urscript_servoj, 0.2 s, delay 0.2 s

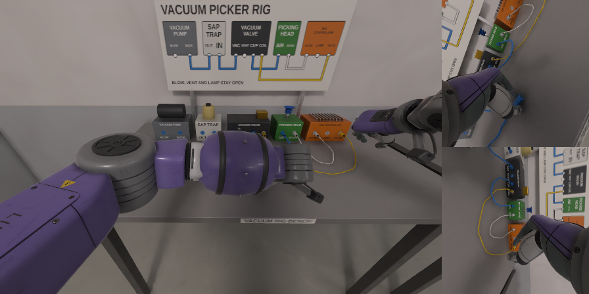R joints 150 75 -105 108 55 -59 -4, 604 -418 162, 35 -61 -71, 86 50 0, 9, tips 15 29 125, 15 64 126, 7 43 74, -10 40 66. L joints 124 -3 -96 81 43 -84 56, 590 -121 14, 21 37 -91, -91 42 -4, 9, tips 13 -31 123, 16 -64 124, 7 -45 63, -10 -43 56. Torso joints 272. Base. Head 0 31. Camera 215 0 378, 86 0 -51, 0 -100 0
servoj([2.6181, 1.3168, -1.8360, 1.8805, 0.9622, -1.0230, -0.0626]) # right
rq_move(231) # right
set_thumb([0.015, 0.029, 0.125]) # right
set_index([0.015, 0.064, 0.126]) # right
set_middle([0.007, 0.043, 0.074]) # right
set_ring([-0.010, 0.040, 0.066]) # right
servoj([2.1583, -0.0595, -1.6784, 1.4073, 0.7481, -1.4625, 0.9854]) # left
rq_move(231) # left
set_thumb([0.013, -0.031, 0.123]) # left
set_index([0.016, -0.064, 0.124]) # left
set_middle([0.007, -0.045, 0.063]) # left
set_ring([-0.010, -0.043, 0.056]) # left
set_torso([0.272])
set_base([0.000, 0.000, 0.0000])
set_head([0.0010, 0.5411])

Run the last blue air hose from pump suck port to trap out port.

servoj([2.5949, 1.2516, -1.8418, 1.9169, 0.8719, -1.0993, 0.1046]) # right
rq_move(230) # right
set_middle([0.006, 0.043, 0.074]) # right
servoj([2.1565, -0.0415, -1.6311, 1.4256, 0.7411, -1.4940, 0.9519]) # left
rq_move(251) # left
set_thumb([0.016, -0.038, 0.121]) # left
set_index([0.017, -0.057, 0.123]) # left
set_middle([0.007, -0.044, 0.072]) # left
set_ring([-0.010, -0.041, 0.064]) # left
